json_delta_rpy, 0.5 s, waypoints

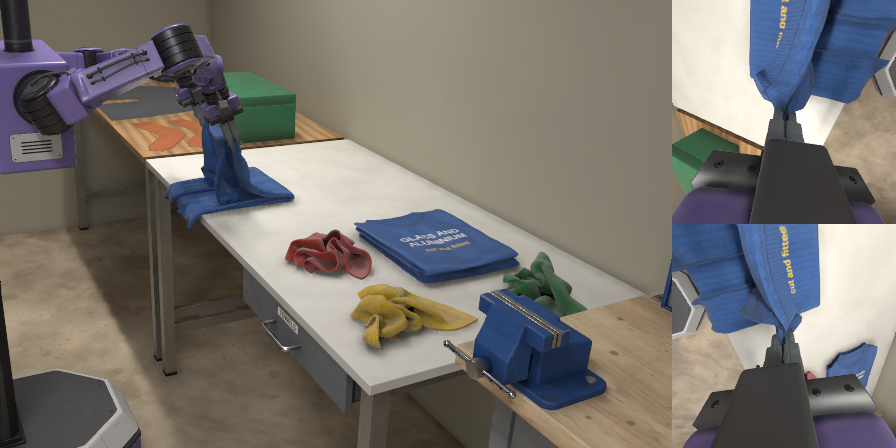R 554 -62 988, 34 0 -94, 94 0 34, 6. L 553 157 988, 35 0 -94, -94 0 -35, 6. Base. Camera -180 -1899 1546, 47 80 -37, 87 -48 5

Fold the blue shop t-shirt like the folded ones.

{"right": {"position": {"x": -38.2, "y": -1.1, "z": -38.4}, "rotation": {"roll": 0.1, "pitch": -9.4, "yaw": -0.5}}, "left": {"position": {"x": -35.7, "y": -0.5, "z": -38.0}, "rotation": {"roll": 0.0, "pitch": -8.9, "yaw": -0.5}, "grip": 0.08}, "base": {"forward": -0.2, "left": 0.0, "turn_left": 0.0}}
